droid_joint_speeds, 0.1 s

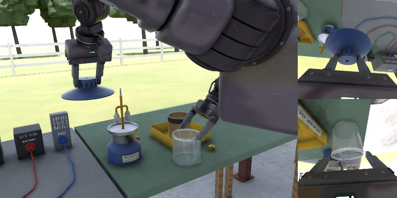R joints 76 94 -114 131 -21 3 53, 359 -198 113, 34 62 -71, -87 49 1, 110. L joints 125 47 -105 119 -70 3 143, 509 126 340, 45 -17 -88, 36 93 0, 53. Torso joints 825. Base. Camera -54 536 452, 62 -75 -25, -78 -63 -4

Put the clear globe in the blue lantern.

[-0.14, -0.43, -0.09, -0.19, 0.30, -0.19, 0.05, 0.00, 0.00, 0.00, 0.00, 0.00, 0.00, 0.00, 0.00, 0.57, 0.000, 0.000, 0.000, 0.00]
